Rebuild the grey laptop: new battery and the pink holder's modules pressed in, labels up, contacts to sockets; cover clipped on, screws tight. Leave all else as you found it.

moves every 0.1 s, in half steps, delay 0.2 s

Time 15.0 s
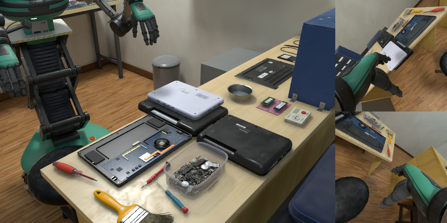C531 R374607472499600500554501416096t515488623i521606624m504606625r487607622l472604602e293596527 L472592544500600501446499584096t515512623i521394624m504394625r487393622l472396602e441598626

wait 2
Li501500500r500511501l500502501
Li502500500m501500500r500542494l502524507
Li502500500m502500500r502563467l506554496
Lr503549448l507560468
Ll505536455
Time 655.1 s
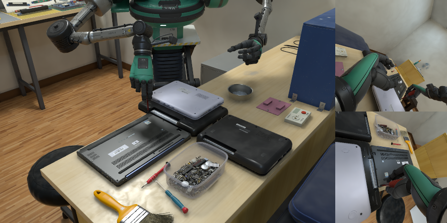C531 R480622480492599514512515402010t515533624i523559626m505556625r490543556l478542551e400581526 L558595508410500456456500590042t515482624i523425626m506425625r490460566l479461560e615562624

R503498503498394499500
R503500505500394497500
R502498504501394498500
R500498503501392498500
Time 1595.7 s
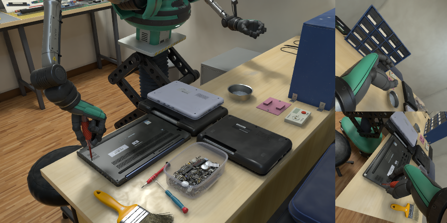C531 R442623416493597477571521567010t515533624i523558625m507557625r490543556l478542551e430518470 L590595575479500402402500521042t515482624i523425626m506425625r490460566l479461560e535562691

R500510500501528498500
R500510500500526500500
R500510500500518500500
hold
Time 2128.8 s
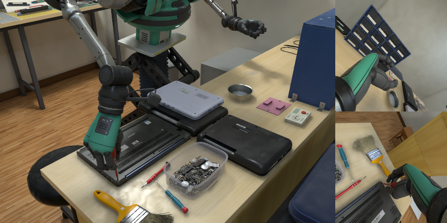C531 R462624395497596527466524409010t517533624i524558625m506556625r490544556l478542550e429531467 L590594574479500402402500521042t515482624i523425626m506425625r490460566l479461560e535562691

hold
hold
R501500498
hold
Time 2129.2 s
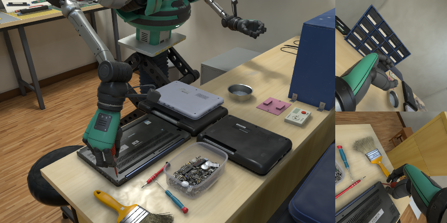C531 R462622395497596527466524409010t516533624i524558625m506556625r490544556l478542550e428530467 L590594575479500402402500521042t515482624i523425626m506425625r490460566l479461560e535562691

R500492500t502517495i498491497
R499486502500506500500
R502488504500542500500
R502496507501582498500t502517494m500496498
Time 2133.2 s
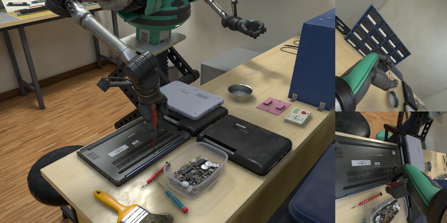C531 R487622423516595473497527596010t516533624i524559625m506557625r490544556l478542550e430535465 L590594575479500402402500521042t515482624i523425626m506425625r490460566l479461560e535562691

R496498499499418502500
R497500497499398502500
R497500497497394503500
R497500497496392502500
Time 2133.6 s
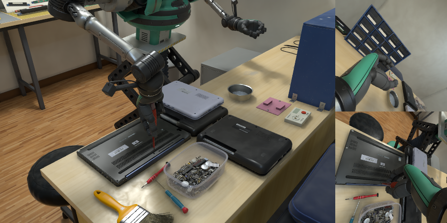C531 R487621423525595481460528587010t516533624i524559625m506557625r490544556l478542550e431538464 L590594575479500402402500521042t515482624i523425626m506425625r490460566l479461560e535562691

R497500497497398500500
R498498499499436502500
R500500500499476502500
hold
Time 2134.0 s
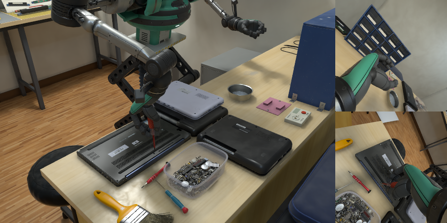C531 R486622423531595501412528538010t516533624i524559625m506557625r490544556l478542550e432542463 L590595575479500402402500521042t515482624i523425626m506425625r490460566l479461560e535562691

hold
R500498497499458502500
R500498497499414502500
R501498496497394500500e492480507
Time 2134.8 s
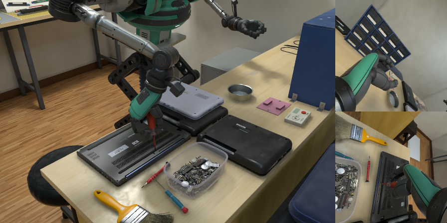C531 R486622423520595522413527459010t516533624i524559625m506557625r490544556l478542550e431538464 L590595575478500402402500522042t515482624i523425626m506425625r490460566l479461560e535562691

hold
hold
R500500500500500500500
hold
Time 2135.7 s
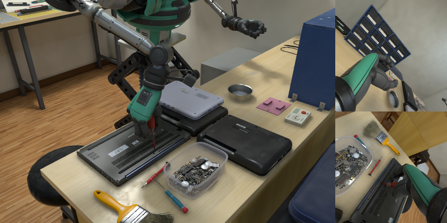C531 R486622423507596528443527423010t516533624i524559625m506557625r490544556l478542550e429530466 L590595575479500402402500521042t515482624i523425626m506425625r490460566l479461560e535562691

R504498501497392500500
R503498500497400500500
R502498501497436497500
hold
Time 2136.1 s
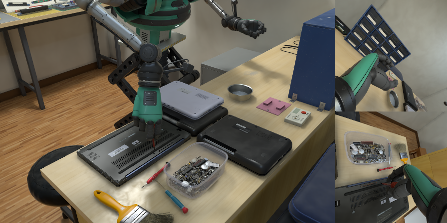C531 R486622422484596524514526404010t516533624i524559625m506557625r490544556l478542550e427523470 L590594575479500402402500521042t515482624i523425626m506425625r490460566l479461560e535562691

hold
R501498498500500500500
hold
hold
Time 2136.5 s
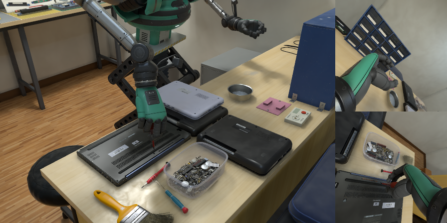C531 R486622422479596517540525412010t516533624i524559625m506557625r490544556l478542550e426520472 L590595575479500402402500521042t515482624i523425626m506425625r490460566l479461560e535562691

R498508499
R498516496
R498514496
hold
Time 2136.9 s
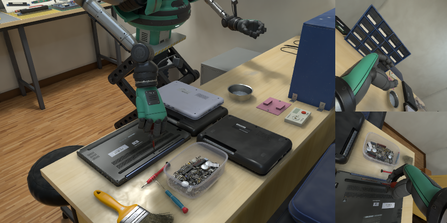C531 R486622422479596517540525412010t516533624i524559625m506557625r490544556l478542550e427520472 L590594575479500402402500521042t515482624i523425626m506425625r490460566l479461560e535562691

R500502500
R500502500
R500502500
hold
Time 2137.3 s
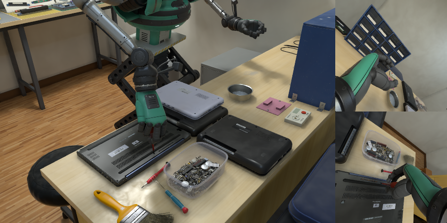C531 R486624421479596517540525412010t516533624i524559625m506557625r490544556l478542550e427522471 L590594575479500402402500521042t515482624i523425626m506425625r490460566l479461560e535562691

hold
hold
R500500500500516500500
R497502500500530500500
R497504500500536500500
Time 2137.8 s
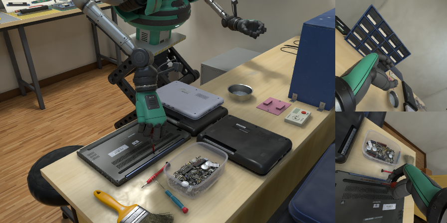C531 R486625421479596517540525412010t516533624i524559625m506557625r490544556l478542550e427522471 L590595575479500402402500521042t515482624i523425626m506425625r490460566l479461560e535562691

R497504500502536501500
R499504502502536501500
R497506500500536500500
R497506500500536500500
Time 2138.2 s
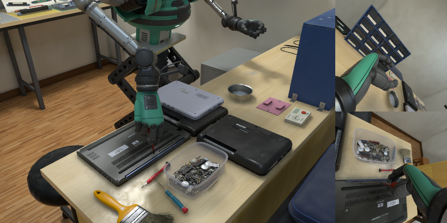C531 R485625422483596522518525405010t516533624i524559625m506557625r490544556l478542550e427524470 L590595575479500402402500521042t515482624i523425626m506425625r490460566l479461560e535562691

R497504500502538501500
R499504502502538501500
R499506502502536501500
R497504503503536500500
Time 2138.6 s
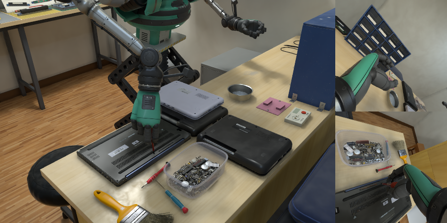C531 R485625422490596525492525403010t516533624i524558625m506557624r490544556l478542550e428526468 L590595575479500402402500521042t515482624i523425626m506425625r490460566l479461560e535562691

R497504503501536498500
R499504502500536500500
R499504502502536501500
R499504502502538501500
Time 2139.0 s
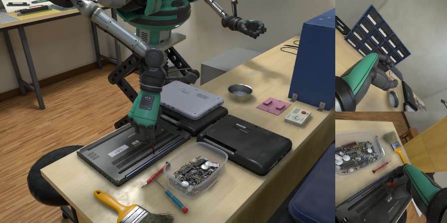C531 R485625422497596527467525409010t516533624i524558625m506557625r490544556l478542550e429529467 L590595575479500402402500521042t515482624i523425626m506425625r490460566l479461560e535562691

R499504502502538501500
R497504503502536501500i498490496m499496499
R497504503500534500500
R499504502500522500500
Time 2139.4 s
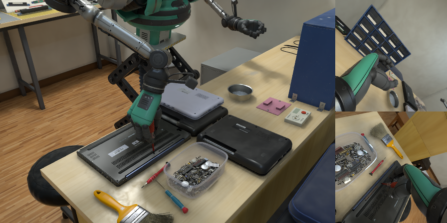C531 R485625422504596527444525421010t516533624i524558625m506557624r490544556l478542550e430533465 L590595575479500402402500521042t515482624i523425626m506425625r490460566l479461560e535562691

hold
hold
R499504502502514501500
R499506502502530501500
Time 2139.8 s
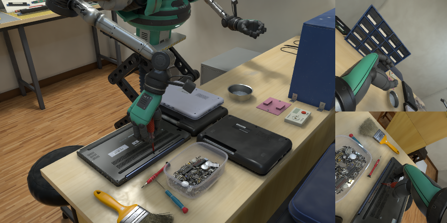C531 R485625423509596526432525431010t515532624i524558625m505556625r490544556l478542550e430535465 L590595575479500402402500521042t515482624i523425626m506425625r490460566l479461560e535562691

R499506502501536498500
R497506503501536498500
R499506504502536501500
R500506503502536501500
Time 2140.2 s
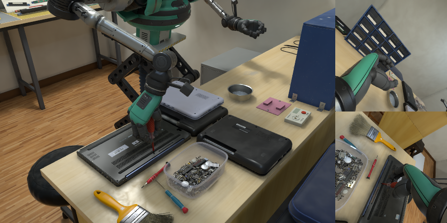C531 R485625423513596524421525444010t515532624i524558625m505556625r490544556l478542550e431537464 L590595575479500402402500521042t515482624i523425626m506425625r490460566l479461560e535562691

R500506503502538501500
R499506502502538501500
R500506503502536501500
R500506503502536501500
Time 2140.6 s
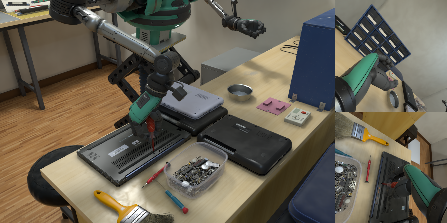C531 R485625423519596520409525467010t515532624i524558625m505556625r490544556l478542550e432541463 L590595575479500402402500521042t515482624i523425626m506425625r490460566l479461560e535562691

R500506503501536498500
R499506502501536498500
R499506502502538501500
R500506503502538501500
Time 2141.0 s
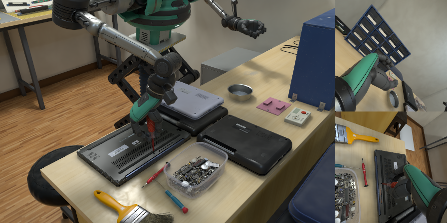C531 R485625423523596514403525492010t515533624i524558625m505556625r490544556l478542550e432543462 L590595575479500402402500521042t515482624i523425626m506425625r490460566l479461560e535562691

R500506503502536501500
R500506503500536500500
R500506503500538500500
R500506503503534500500
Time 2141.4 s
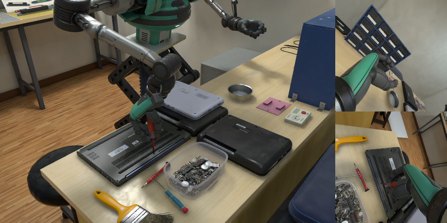C531 R486625424526596508405524518010t515532624i524558625m505556625r490544556l478542550e433545462 L590595575479500402402500521042t515482624i523425626m506425625r490460566l479461560e535562691

R500506500503522500500
R500506500
hold
hold
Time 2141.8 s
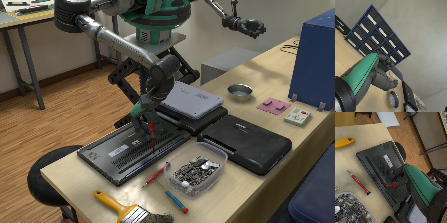C531 R486625424527596502411525539010t515532624i524558625m505556625r490544556l478542550e433546462 L590595575479500402402500521042t515482624i523425626m506425625r490460566l479461560e535562691

R500506500500514500500
R500506503500530500500
R500506503502536501500
R502506501503536500500
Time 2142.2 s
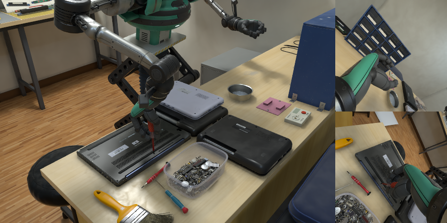C531 R486625424527596500413525543010t515532624i524558625m505556625r490544556l478542550e433546462 L590595575479500402402500521042t515482624i523425626m506425625r490460566l479461560e535562691

R502506501501536498500
R502506501500536500500
R502506501502536501500
R502506501503538500500
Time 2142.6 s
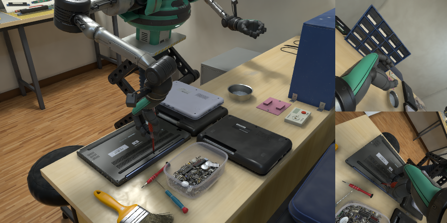C531 R486625424527596493428525564010t515533624i524558625m505556625r490544556l478542550e433545462 L590595575479500402402500521042t515482624i523425626m506425625r490460566l479461560e535562691

R502506501501538498500
R502506501500536500500
R502506501500536500500
R500506500501538498500
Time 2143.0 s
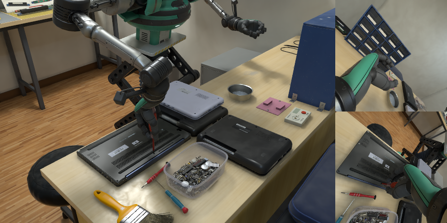C531 R486625424524596487445524580010t515532624i524558625m505556625r490544556l478542550e433544462 L590595575479500402402500521042t515482624i523425626m506425625r490460566l479461560e535562691

R500506500501538498500t502517494m501497499
R502506501503536500500
R502506501502536501500
R500506500500536500500
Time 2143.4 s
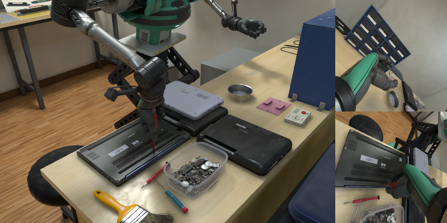C531 R486625424519596480471525592010t515533624i524558625m506556625r490544556l478542550e432541463 L590595575479500402402500521042t515482624i523425626m506425625r490460566l479461560e535562691

R500506500500536500500
R500506500501534498500e495494503
R500506500501522498500
hold
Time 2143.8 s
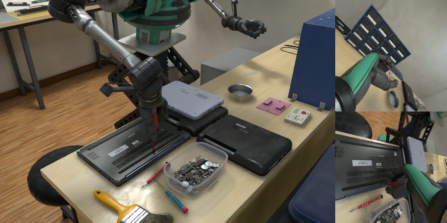C531 R487625424513596476496525597010t516532624i524558625m506557625r490544556l478542550e431539464 L590595575479500402402500521042t515482624i523425626m506425625r490460566l479461560e535562691

R498506499502502501500
hold
hold
R499502502
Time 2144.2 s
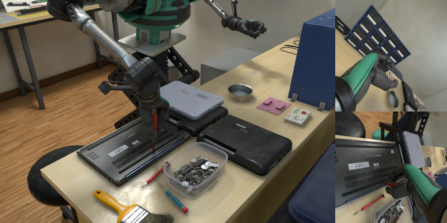C531 R487625424511596475506525597010t516532624i524558625m506557625r490544556l478542550e430538464 L590594575478500402402500522042t515482624i523425626m506425625r490460566l479461560e535562691

R499500502
R500500500
R503500497
hold
R501502498
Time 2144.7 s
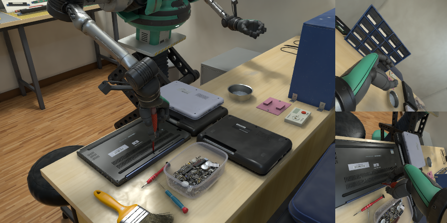C531 R487625424511596475506524597010t516532624i524558625m506557625r490544556l478542550e430538464 L590594575478500402402500522042t515482624i523425626m506425625r490460566l479461560e535562691

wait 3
R500498500
R503498500
R504500498m500495498
hold
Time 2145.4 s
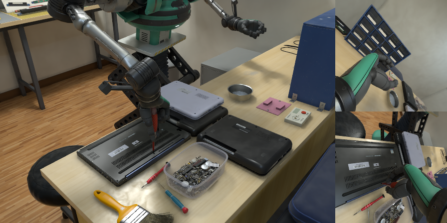C531 R487625423511596475506524597010t516533624i524558625m506557625r490544556l478542550e431539464 L590595575479500402402500521042t515482624i523425626m506425625r490460566l479461560e535562691

R501502498
hold
R500502500
hold
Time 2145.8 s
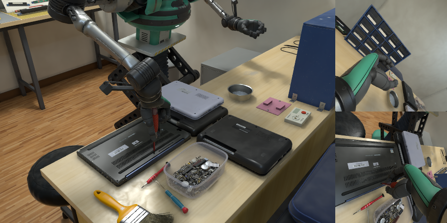C531 R487625423511596475506524597010t516533624i525558625m507557625r490544556l478542550e431539464 L590594575479500402402500521042t515482624i523425626m506425625r490460566l479461560e535562691

hold
R500504500500514500500
R500504500500530500500
R500504500500538500500
R501506498500538500500
R501506498501536498500
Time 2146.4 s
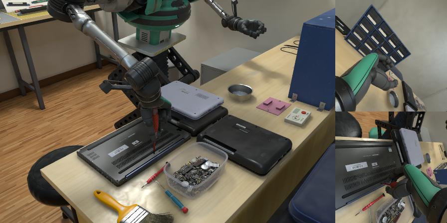C531 R487625423508596474515524596010t516533624i524558625m507557625r490544556l478542550e430538464 L590594575479500402402500521042t515482624i523425626m506425625r490460566l479461560e535562691

R498506499501536498500
R500506500501538498500
R500506500502538501500
R500506497502538501500
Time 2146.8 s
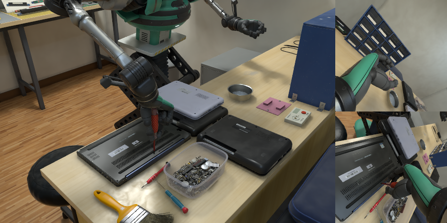C531 R487625423502596473540524588010t516533624i524558625m507557625r490544556l478542550e429534465 L590595575479500402402500521042t515482624i523425626m506425625r490460566l479461560e535562691

R498506499501538498500
R498506499501538498500
R500506500502536501500
R500506500502536501500
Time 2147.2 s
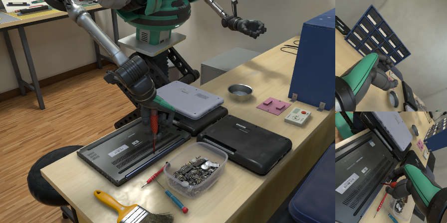C531 R487625423494596473563524574010t516532624i524558625m507556625r490544556l478542550e428531467 L590595575479500402402500521042t515482624i523425626m506425625r490460566l479461560e535562691

R498506499501538498500
R498506499501538498500
R498506499502538501500e495490506
R498506499502538501500
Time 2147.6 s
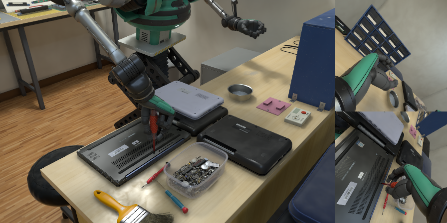C531 R487625422488596476580524555010t516532624i524558625m507556625r490544556l478542550e428527468 L590595575478500402402500522042t515482624i523425626m506425625r490460566l479461560e535562691

R498506499501534498500
R497506500501522498500
hold
R499506502
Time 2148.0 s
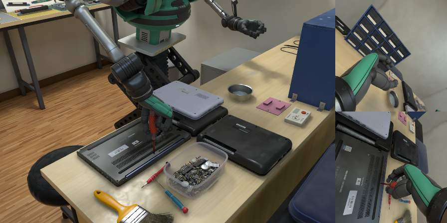C531 R487625422482596480592524532010t516532624i524558625m507556625r490544556l478542550e427524469 L590594575479500402402500521042t515482624i523425626m506425625r490460566l479461560e535562691

hold
R499504502
R499494502
R499484502502492501500
R498482499499456502500
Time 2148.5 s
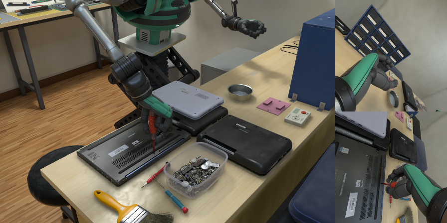C531 R487625422482596481593523529010t516532624i524558625m507556625r490544556l478542550e427523470 L590595575479500402402500521042t515482624i523425626m506425625r490460566l479461560e535562691

R497490500499416502500
R496498502500394500500
R497502500500388500500
R496500499500388500500
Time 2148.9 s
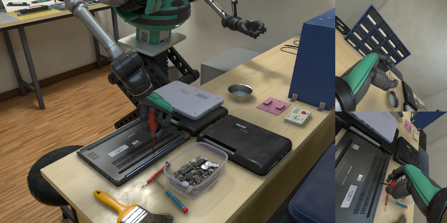C531 R487622422487596476579524556010t516532624i524558625m507557625r490544556l478542550e427526469 L590594575479500402402500521042t515482624i523425626m506425625r490460566l479461560e535562691

R496500499499390502500
R494500501499390502500
R494500498499388502500
R493500497499388502500
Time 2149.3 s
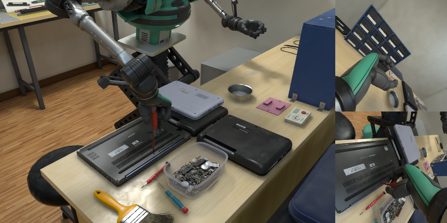C531 R487622422509596475514524596010t516532624i524558625m507557625r490544556l478542550e430537464 L590594575479500402402500521042t515482624i523425626m506425625r490460566l479461560e535562691

R495500496499390502500
R497500497497390500500
R497500497497390500500t502517495
R495500496499390502500
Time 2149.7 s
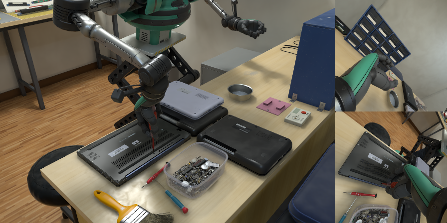C531 R486622422525596489441524577010t516532624i524558625m507557625r490544556l478542550e433545462 L590594575479500402402500521042t515482624i523425626m506425625r490460566l479461560e535562691

R497500497499390502500
R498500496497388500500
R500498497498388499500
R501498498500390500500e484458513
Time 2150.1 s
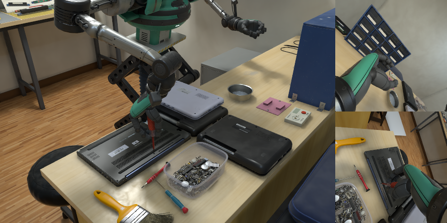C531 R486623422526596511404525510010t516532624i525558625m507557625r490544556l478542550e433545462 L590594575479500402402500521042t515482624i523425626m506425625r490460566l479461560e535562691

R501500498500390500500
R503500497498390499500
R501498498498390499500
R503498503501390498500
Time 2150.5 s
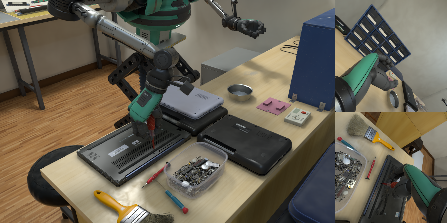C531 R485623422510596526426525437010t516532624i525558625m507557625r490544556l478542550e430536464 L590595575478500402402500522042t515482624i523425626m506425625r490460566l479461560e535562691

R503500503501390498500
R504500501500390497500i497491497m499494497e487464523
R504500501498398499500
R503498500498436499500
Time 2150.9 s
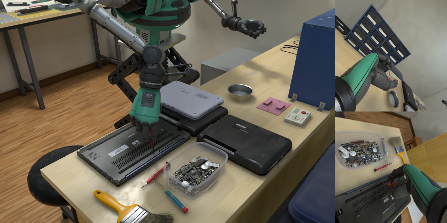C531 R485623422488596527495526404010t516532624i525558625m507557625r490544556l478542550e428525469 L590594575479500402402500521042t515482624i523425626m506425625r490460566l479461560e535562691

hold
R501500498501496498500
R500500500
hold
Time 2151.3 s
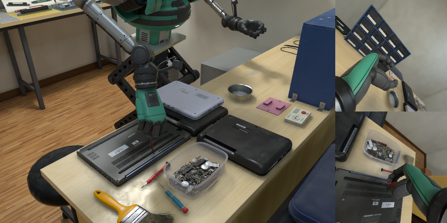C531 R485623422476596518541526413010t516533624i523559625m506556625r490544556l478542550e426521472 L590594575479500402402500521042t515482624i523425626m506425625r490460566l479461560e535562691

hold
R504504498
R507508495
R505510497
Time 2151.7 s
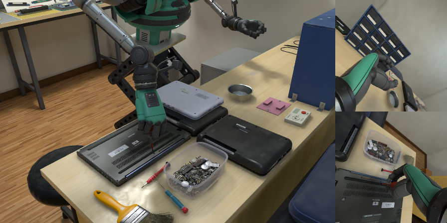C531 R485623422477596518541527413010t516533624i523559625m506556625r490544556l478542550e426521472 L590594575478500402402500522042t515482624i523425626m506425625r490460566l479461560e535562691

R501508498
R500504500
hold
Rt500516495m500495498
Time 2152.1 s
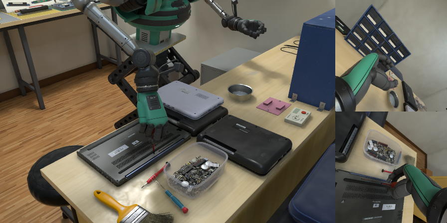C531 R486625421477596518541527413010t516533624i523559625m506556625r490544556l478542550e427523470 L590595575479500402402500521042t515482624i523425626m506425625r490460566l479461560e535562691

hold
R500502500500504500500
R497502500500516500500
R497504500500528500500
